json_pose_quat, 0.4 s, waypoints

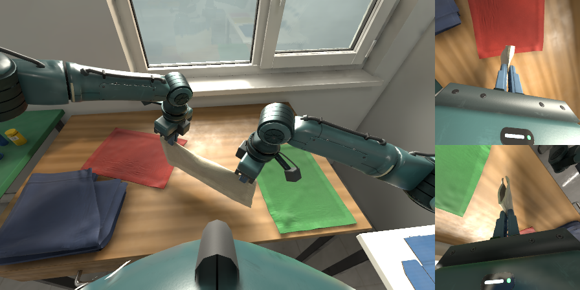R 407 -75 919, 11 16 -98, -85 53 -1, 4. L 548 145 922, 17 24 -96, 85 -53 1, 5. Base. Head 0 46. Camera 110 0 1349, 70 0 -72, 0 -100 0
{"right": {"position": [0.407, -0.075, 0.919], "rotation": [0.090, -0.482, 0.871, 0.044], "gripper": 0.004}, "left": {"position": [0.548, 0.145, 0.922], "rotation": [0.065, -0.866, -0.478, -0.132], "gripper": 0.005}, "base": [0.000, 0.000, 0.000], "head": [-0.001, 0.799]}

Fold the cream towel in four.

{"right": {"position": [0.434, -0.084, 0.917], "rotation": [0.086, -0.581, 0.808, 0.050], "gripper": 0.001}, "left": {"position": [0.519, 0.163, 0.920], "rotation": [0.079, -0.803, -0.577, -0.124], "gripper": 0.007}}
